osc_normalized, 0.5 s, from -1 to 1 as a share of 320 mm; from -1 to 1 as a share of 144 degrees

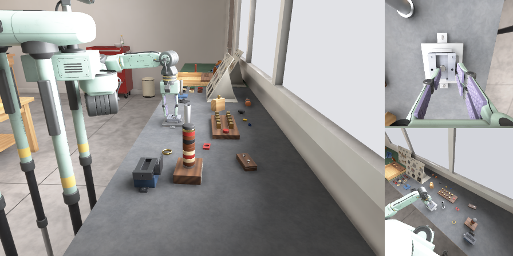R 505 185 53, 1 0 -100, -97 26 -1, 35. Base. Camera 377 -977 417, 18 92 -36, 98 -20 0

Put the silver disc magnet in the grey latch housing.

[-0.037, -0.001, -0.003, 0.000, 0.000, 0.003, 0.26, 0.000, 0.000, 0.000]
